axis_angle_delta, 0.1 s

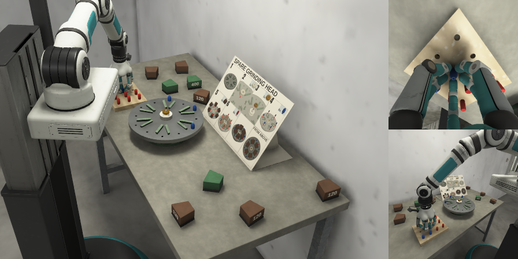R 71 651 40, 0 0 -100, 38 -93 0, 23, tips 0 -19 147, 18 -6 147, 11 16 147, -11 15 146, -18 -6 146. Base. Camera 475 -1098 1082, -3 81 -58, 100 5 2

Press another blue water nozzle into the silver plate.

position: 0.0 0.0 0.0; gripper: 1.6; thumb: 0.0 0.4 0.0; index: -0.4 0.1 0.0; middle: -0.2 -0.3 0.0; ring: 0.2 -0.3 0.1; little: 0.4 0.1 0.1
base: 0.0 0.0 0.0
